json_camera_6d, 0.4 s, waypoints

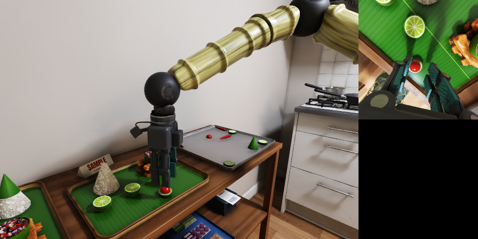R -41 151 542, 0 96 26, 30 -25 92, 38. Camera 1195, 0 -97 -26
{"arm": {"position": [-0.041, 0.151, 0.542], "rotation": [-0.955, -0.078, 0.285, 0.296, -0.252, 0.921], "gripper": 0.038}}

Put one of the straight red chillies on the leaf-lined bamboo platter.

{"arm": {"position": [-0.031, 0.089, 0.618], "rotation": [-0.916, -0.107, 0.388, 0.402, -0.241, 0.883], "gripper": 0.038}}
